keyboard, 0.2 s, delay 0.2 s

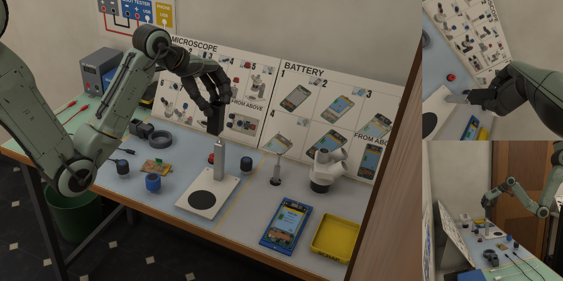R 14 603 984, 45 87 -21, 44 -1 90, 28, tips 20 33 148, 27 80 150, 5 80 150, -16 73 145. Base. Camera 863, 1 59 81, 100 -1 0

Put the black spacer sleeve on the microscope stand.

> d1 f3 s1 x15
